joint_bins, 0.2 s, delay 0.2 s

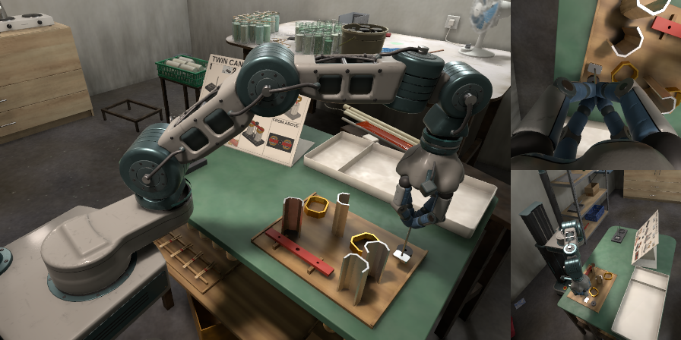R joints 12 49 43 55 0 82 -112, 467 -464 156, 0 0 -100, 62 79 0, 0, tips 0 -9 157, 8 0 157, 0 9 157, -9 0 157. Torso joints 594. Base. Camera -123 -501 602, 68 48 -55, 58 -82 0

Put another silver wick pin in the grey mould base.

134 121 123 122 128 140 124 0 128 128 128 128 128 128 128 128 128 128 128 128 128 128 128 128
